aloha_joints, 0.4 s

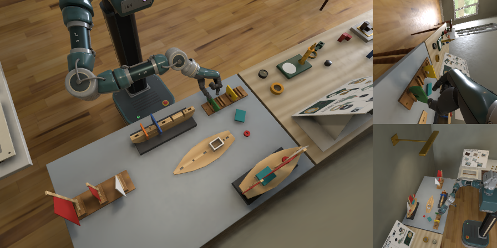R joints 62 27 -79 111 32 -50 -10, 535 113 87, 65 1 -76, 5 100 6, 11, tips 15 28 124, 15 65 126, 6 44 74, -10 40 66, -21 39 60. Torso joints 637. Base. Camera 874 -294 825, -34 29 -89, 55 83 6
[1.087, 0.478, -1.386, 1.930, 0.565, -0.880, -0.171, 0.11, 0.015, 0.028, 0.124, 0.015, 0.065, 0.126, 0.006, 0.044, 0.074, -0.010, 0.040, 0.066, -0.021, 0.039, 0.060, 0.637, 0.000, 0.000, 0.000]

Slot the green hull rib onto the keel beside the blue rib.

[1.075, 0.477, -1.390, 1.918, 0.553, -0.865, -0.173, 0.11, 0.015, 0.029, 0.124, 0.015, 0.065, 0.125, 0.006, 0.044, 0.073, -0.010, 0.040, 0.065, -0.021, 0.039, 0.060, 0.637, 0.000, 0.000, 0.000]
